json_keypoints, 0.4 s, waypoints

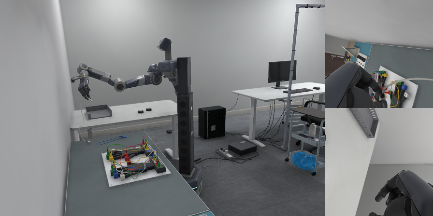R 322 -446 1075, 20 -61 -77, 95 31 0, 12, tips 15 28 124, 15 65 126, 6 44 74, -10 40 67, -21 39 60. L 388 697 1128, -43 -8 -90, 19 -98 0, 0, tips 14 -37 125, 17 -59 126, 7 -45 64, -10 -43 57, -21 -42 52. Base. Camera -679 2016 1451, 35 -90 -25, -93 -35 -4
{"right": {"points": [297.6, -372.6, 1166.7, 306.9, -450.7, 1074.7, 337.1, -440.8, 1074.9], "thumb": [15.0, 27.8, 124.3], "index": [15.4, 65.0, 125.6], "middle": [6.2, 44.2, 74.5], "ring": [-10.1, 40.1, 66.6], "little": [-21.2, 38.8, 59.5]}, "left": {"points": [440.2, 706.7, 1235.9, 390.4, 687.0, 1128.1, 386.5, 706.7, 1128.2], "thumb": [14.2, -36.9, 124.6], "index": [16.5, -58.8, 125.7], "middle": [6.6, -44.9, 64.3], "ring": [-9.7, -42.8, 56.7], "little": [-21.4, -41.6, 52.0]}, "base": [0.0, 0.0, 0.000]}

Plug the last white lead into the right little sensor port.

{"right": {"points": [297.4, -372.6, 1166.6, 306.9, -450.8, 1074.7, 337.1, -440.9, 1074.9], "thumb": [15.0, 28.0, 124.3], "index": [14.5, 65.4, 124.9], "middle": [6.1, 44.0, 74.2], "ring": [-10.1, 40.1, 66.3], "little": [-21.0, 38.7, 59.5]}, "left": {"points": [357.6, 724.5, 1197.1, 344.5, 706.0, 1078.9, 334.4, 723.3, 1079.0], "thumb": [15.8, -46.3, 121.6], "index": [17.6, -49.4, 122.8], "middle": [6.6, -44.9, 64.4], "ring": [-9.8, -42.8, 56.4], "little": [-21.1, -40.8, 52.0]}, "base": [-0.1, 0.0, 0.000]}
